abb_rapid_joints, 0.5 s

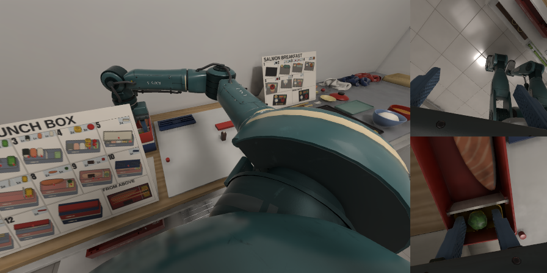R joints 90 42 -87 85 -90 93 74, 528 -236 91, 0 1 -100, -53 -85 -1, 40. L joints 122 85 -88 132 -64 113 -128, 273 330 223, 0 0 -100, 0 -100 0, 110. Torso joints 356. Base. Head -53 42. Camera 79 -67 441, 45 -59 -67, -80 -60 0
T_ROB_R: MoveAbsJ [90.4,42.4,-87.4,84.5,-89.5,92.7,74.4], vmax, fine, tool0;
T_ROB_R: g_MoveTo 39.8;
T_ROB_L: MoveAbsJ [122.3,84.7,-88.2,131.5,-63.8,112.6,-127.7], vmax, fine, tool0;
T_ROB_L: g_MoveTo 110.0;
Set_torso [356.2];
Set_base [0.0,0.0,0.0];
Set_head [-53.1,42.0];

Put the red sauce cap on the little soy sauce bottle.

T_ROB_R: MoveAbsJ [90.4,43.1,-87.3,84.9,-89.5,92.7,74.1], vmax, fine, tool0;
Set_base [0.0,-0.1,0.0];
